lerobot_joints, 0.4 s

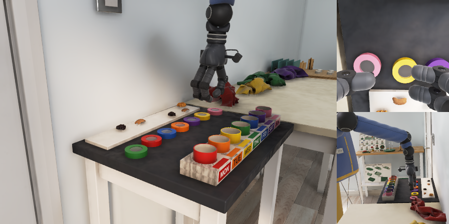R joints 111 23 -117 100 -66 13 57, 790 -62 63, 5 2 -100, -33 94 0, 46, tips 0 -35 158, 15 34 160, -15 33 160. Torso joints 566. Camera 122 525 274, 81 -51 -28, -53 -85 1
{"j1.pos": 110.9, "j2.pos": 23.0, "j3.pos": -117.4, "j4.pos": 100.2, "j5.pos": -66.2, "j6.pos": 12.7, "j7.pos": 56.7, "grip.pos": 30, "thumb_x.pos": 0.0, "thumb_y.pos": -35.3, "thumb_z.pos": 158.2, "index_x.pos": 15.2, "index_y.pos": 33.5, "index_z.pos": 160.3, "middle_x.pos": -15.2, "middle_y.pos": 33.4, "middle_z.pos": 160.3, "t1.pos": 565.8}

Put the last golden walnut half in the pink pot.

{"j1.pos": 109.2, "j2.pos": 17.1, "j3.pos": -119.7, "j4.pos": 85.1, "j5.pos": -64.2, "j6.pos": 16.6, "j7.pos": 42.8, "grip.pos": 30, "thumb_x.pos": 0.0, "thumb_y.pos": -35.3, "thumb_z.pos": 158.3, "index_x.pos": 15.2, "index_y.pos": 33.1, "index_z.pos": 160.2, "middle_x.pos": -15.2, "middle_y.pos": 33.5, "middle_z.pos": 160.2, "t1.pos": 566.0}
